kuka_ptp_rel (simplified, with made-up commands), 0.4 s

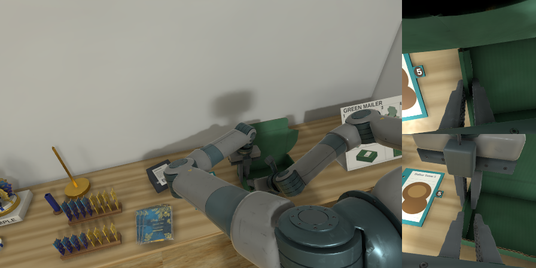R joints 70 5 -110 109 17 -86 113, 566 111 865, 70 17 -70, 12 -99 -11, 19. L joints 64 26 -81 86 67 -85 58, 633 126 822, 0 0 -100, -1 -100 0, 13. Torso joints 782. Base. Camera -53 408 1645, 79 -12 -60, -22 -97 -8

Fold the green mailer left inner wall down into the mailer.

R: PTP_REL {A1 -1.43, A2 0.27, A3 -0.96, A4 -1.78, A5 -1.62, A6 1.66, A7 0.18}
R: GRIP(18.4)
L: PTP_REL {A1 -0.06, A2 -0.18, A3 -0.03, A4 -0.54, A5 0.04, A6 0.15, A7 -0.33}
L: GRIP(9.7)
